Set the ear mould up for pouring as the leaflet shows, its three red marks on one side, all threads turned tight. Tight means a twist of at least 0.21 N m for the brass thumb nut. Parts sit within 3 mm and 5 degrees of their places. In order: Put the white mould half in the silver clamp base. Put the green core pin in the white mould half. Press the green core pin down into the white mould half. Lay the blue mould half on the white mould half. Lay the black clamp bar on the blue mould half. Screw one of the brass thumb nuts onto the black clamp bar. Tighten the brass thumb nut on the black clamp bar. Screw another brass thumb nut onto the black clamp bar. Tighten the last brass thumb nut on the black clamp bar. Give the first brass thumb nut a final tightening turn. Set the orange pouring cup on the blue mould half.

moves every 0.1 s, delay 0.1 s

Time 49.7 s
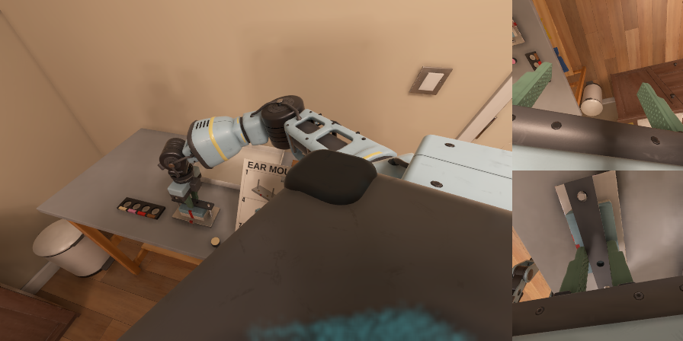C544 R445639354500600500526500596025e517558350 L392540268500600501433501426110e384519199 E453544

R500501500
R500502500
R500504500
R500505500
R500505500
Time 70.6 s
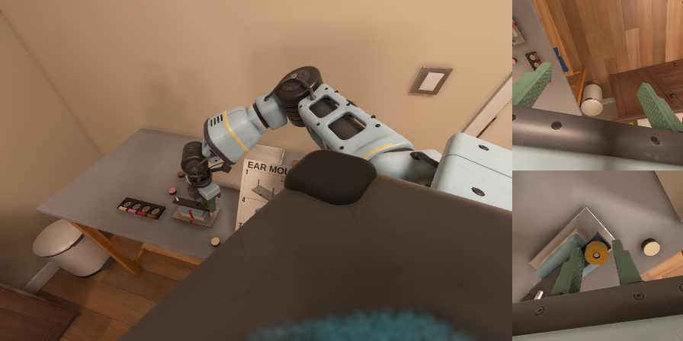C544 R460639349500600500578500438037e525544353 L392539267500600501433501426110e384519199 E453544

R499500500500444499500
R499500500500444499500
R500500500500444500500
R500500500500445500500
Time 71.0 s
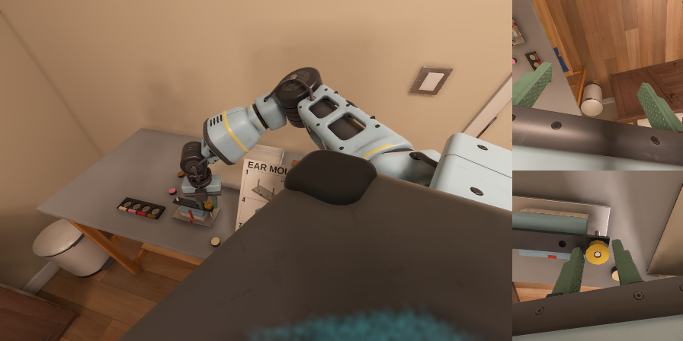C544 R460638349501600500599499517037e525545353 L392539267500600501433501426110e384519199 E453544

R500500500500445500500e500499500
R500500500500444500500
R500500500500444500500
R500500500500444500500
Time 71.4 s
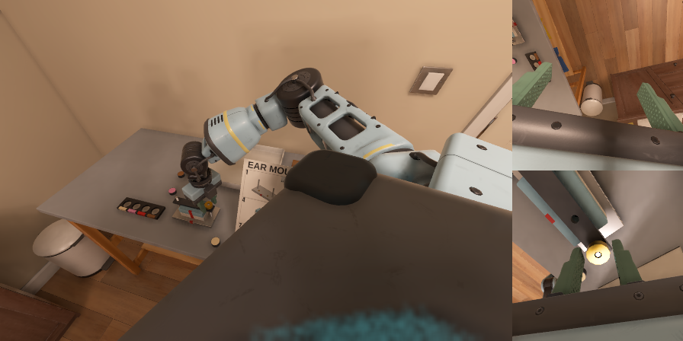C544 R460638349500600501554499584037e526545353 L392539267500600501433501426110e384519199 E453544

R500500501500444500500e500499500
R500500500500444500500
R499500500500444499500
R500500500500444499500
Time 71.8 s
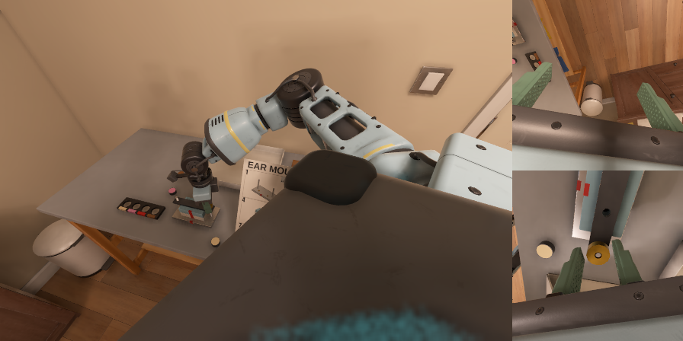C544 R460638349500600501473500596037e526545353 L392539267500600501433501426110e384519199 E453544

R500500500500445500500
R501500500499445500500e500499500
R500500500500444499500
R499499500500443500500
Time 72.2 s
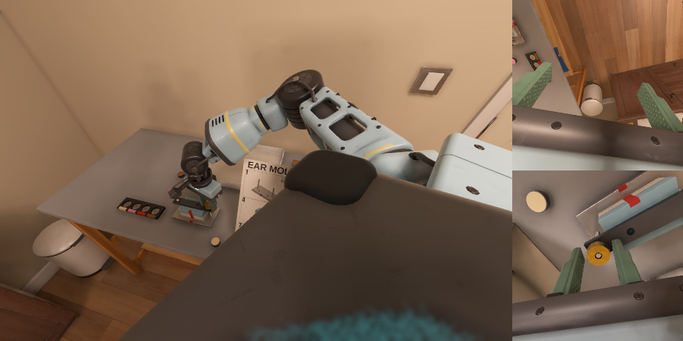C544 R460638349500600500410500545037e526546353 L392539267500600501433501426110e384519199 E453544

R500500500500444500500
R501500501500444499500
R500500500500445499500e498499500
R499500500500445500500
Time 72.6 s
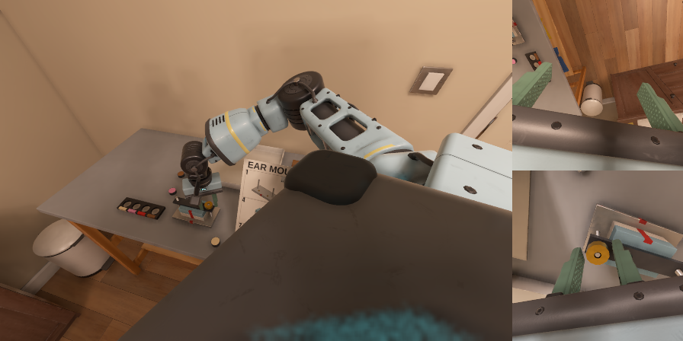C544 R460638349501600500407501463037e527547353 L392539267500600501433501426110e384519199 E453544

R500500500500446500500
R501500500500454500500
R500500500500466500463e499498499
R500500500500481499500
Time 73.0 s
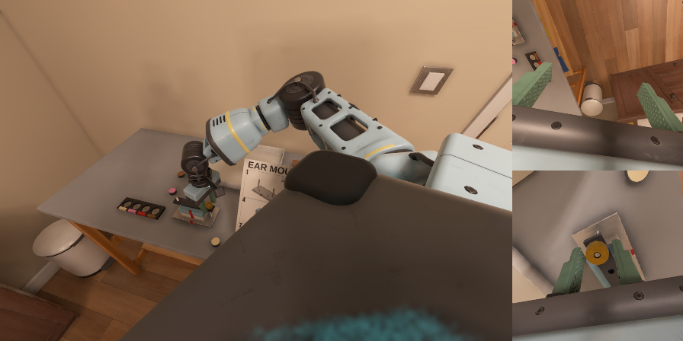C544 R460638349500600500450500413037e527547353 L392539267500600501433501426110e384519199 E453544

hold
hold
R499500500500503500500
R499500500500513501500
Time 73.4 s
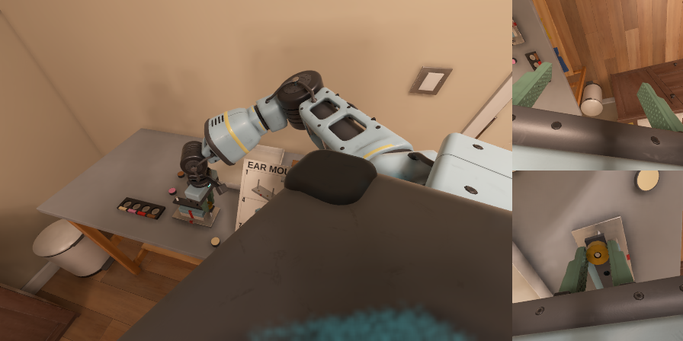C544 R459638350501600500466501406026e526546353 L392540268500600501433501426110e384520199 E453544

R499500500500526501500
R500500500500540500500
R500500500500550500500
R500500500500555501500e499498500
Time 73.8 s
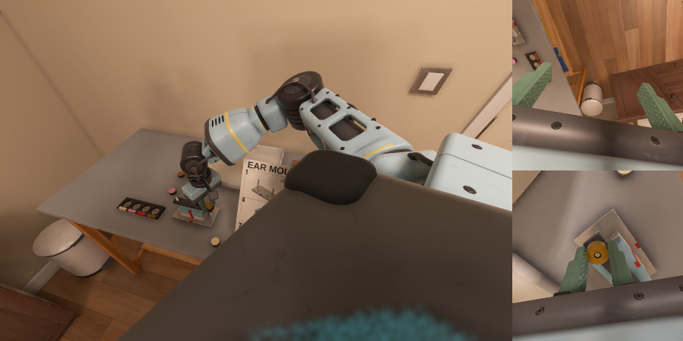C544 R459638350501600500434501425026e526547353 L392540268500600501433501426110e384519199 E453544

R499500500500556501500
R499500499500556500500
R500500499500556500500
R500500500500556501500e499497500
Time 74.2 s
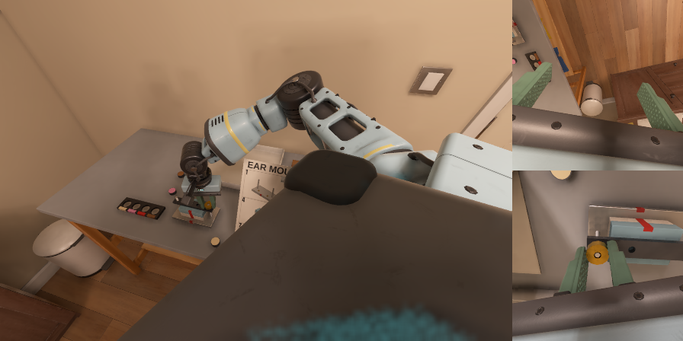C544 R459638349501600500400501498026e526546353 L392540267500600501433501426110e384519199 E453544

R500500500500556501500
R500500500500556500500
R500500500501556500500
R500500500501556501500e499498500
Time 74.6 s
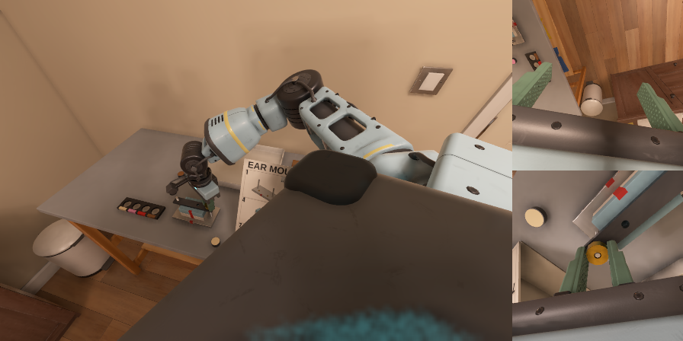C544 R459638349501600500440501580025e526546353 L392539267500600501433501426110e384519199 E453544

R500500500501556501500
R500500500501556500500
R500500500500556500500
R500500500500556500500e498497499
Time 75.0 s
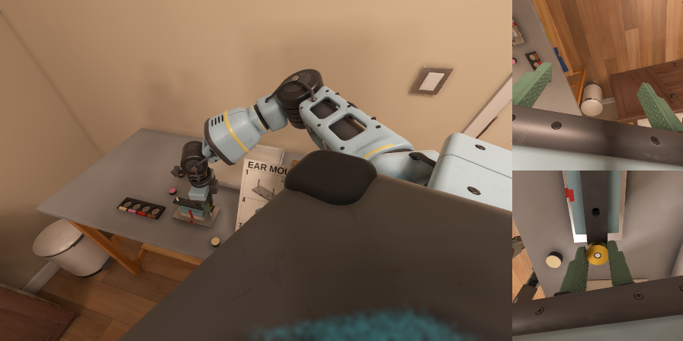C544 R460638349500600500519500598025e526546353 L392539267500600501433501426110e384519199 E453544

R500500500501556500500
R500500499501556500500
R500500499500556500500
R500500499500556500500e498498500
